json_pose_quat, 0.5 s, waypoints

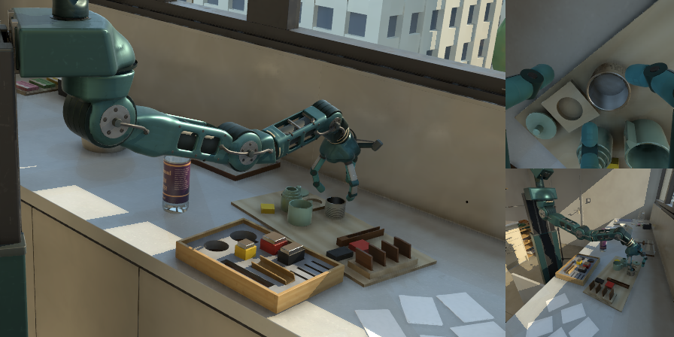R 729 270 952, 19 13 -97, -79 -56 -23, 76, tips 0 -46 153, 40 23 152, -40 23 152. Base. Camera -145 -1353 1663, 34 87 -35, 94 -34 7
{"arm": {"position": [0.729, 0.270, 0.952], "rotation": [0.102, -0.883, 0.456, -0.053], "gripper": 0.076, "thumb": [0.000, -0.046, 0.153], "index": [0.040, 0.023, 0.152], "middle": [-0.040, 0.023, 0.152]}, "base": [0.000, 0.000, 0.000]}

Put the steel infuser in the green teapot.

{"arm": {"position": [0.729, 0.270, 0.927], "rotation": [0.102, -0.882, 0.456, -0.053], "gripper": 0.069, "thumb": [0.000, -0.044, 0.152], "index": [0.038, 0.022, 0.152], "middle": [-0.037, 0.022, 0.152]}, "base": [0.000, 0.000, 0.001]}
